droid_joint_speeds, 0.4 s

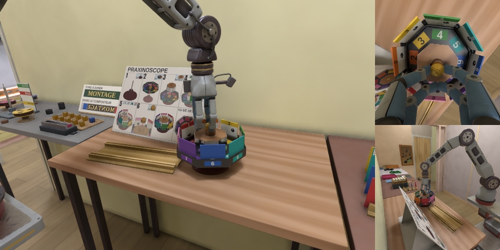R joints 30 32 98 0 49 114, 768 -285 134, 1 -1 -100, -80 -60 0, 19, tips 18 -17 146, 18 18 146, -18 6 142, -18 -4 141. Torso joints 441. Base. Camera 228 -565 380, 79 49 -37, 51 -86 -5

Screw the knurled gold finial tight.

[-0.02, 0.00, 0.00, -0.02, -0.01, 0.37, 0.97, 0.000, 0.000, 0.000, 0.000, 0.000, 0.000, 0.000, 0.000, 0.000, 0.000, 0.000, 0.000, 0.000, 0.000, 0.000, 0.000]
